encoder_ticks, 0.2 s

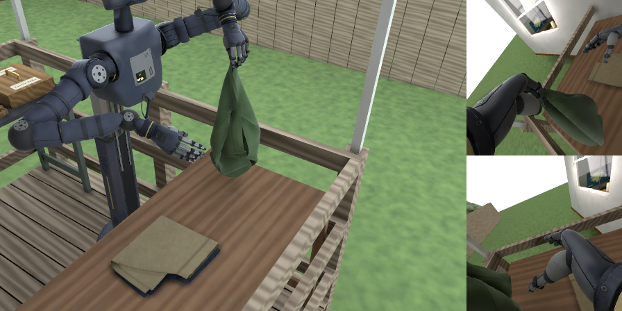R joints 18 79 -27 137 27 -39 122, 497 -217 411, 42 74 -53, 88 -46 6, 96, tips 15 -12 123, 21 105 124, 3 106 125, -12 107 122, -28 103 103. L joints 111 41 -75 111 90 -78 39, 484 66 581, 7 -4 -100, -81 58 -8, 0, tips 15 -56 118, 22 -61 127, 2 -58 126, -13 -51 121, -28 -53 110. Torso joints 833. Base. Camera 1187 -1194 1224, -39 71 -59, 87 49 2
2249,2951,1744,3605,2359,1609,3440,96,15,-12,123,21,105,124,3,106,125,-12,107,122,-28,103,103,3311,2509,1199,3309,3070,1160,2497,0,15,-56,118,22,-61,127,2,-58,126,-13,-51,121,-28,-53,110,833,0,0,2048

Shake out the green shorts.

2268,2976,1720,3574,2414,1684,3356,96,15,-12,123,21,106,124,4,106,125,-12,107,122,-28,105,102,3331,2509,1181,3333,3058,1155,2557,0,21,-79,102,20,-33,114,5,-44,119,-13,-51,121,-28,-53,110,833,0,0,2048
